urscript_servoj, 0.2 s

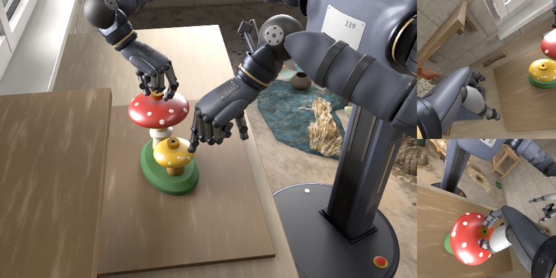R joints 95 32 -90 68 131 -96 -94, 540 -144 218, 1 2 -100, -69 72 0, 34, tips 15 23 124, 24 71 125, 6 71 125, -10 40 66, -22 39 59. L joints 101 46 -83 112 71 -80 58, 542 140 274, 0 0 -100, -98 18 0, 62, tips 15 7 124, 15 -97 126, 6 -43 74, -10 -40 66, -22 -39 60. Torso joints 622. Base. Camera 859 674 793, -38 -67 -64, -87 50 -1
servoj([1.6655, 0.5552, -1.5733, 1.1945, 2.2798, -1.6840, -1.6383]) # right
rq_move(166) # right
set_thumb([0.015, 0.023, 0.124]) # right
set_index([0.024, 0.071, 0.125]) # right
set_middle([0.006, 0.071, 0.125]) # right
set_ring([-0.010, 0.040, 0.066]) # right
set_little([-0.022, 0.039, 0.059]) # right
servoj([1.7571, 0.7987, -1.4527, 1.9584, 1.2477, -1.4010, 1.0075]) # left
rq_move(91) # left
set_thumb([0.015, 0.007, 0.124]) # left
set_index([0.015, -0.097, 0.126]) # left
set_middle([0.006, -0.043, 0.074]) # left
set_ring([-0.010, -0.040, 0.066]) # left
set_little([-0.022, -0.039, 0.060]) # left
set_torso([0.622])
set_base([0.000, 0.000, 0.0000])

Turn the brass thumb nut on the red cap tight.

servoj([1.6636, 0.4397, -1.5720, 1.0735, 2.2252, -1.8920, -1.9222]) # right
rq_move(180) # right
set_thumb([0.015, 0.027, 0.124]) # right
set_index([0.024, 0.067, 0.125]) # right
set_middle([0.006, 0.067, 0.125]) # right
set_little([-0.021, 0.039, 0.059]) # right
rq_move(90) # left
set_thumb([0.014, 0.007, 0.124]) # left
set_index([0.014, -0.100, 0.125]) # left
set_little([-0.021, -0.039, 0.059]) # left
set_base([0.000, 0.000, -0.0001])
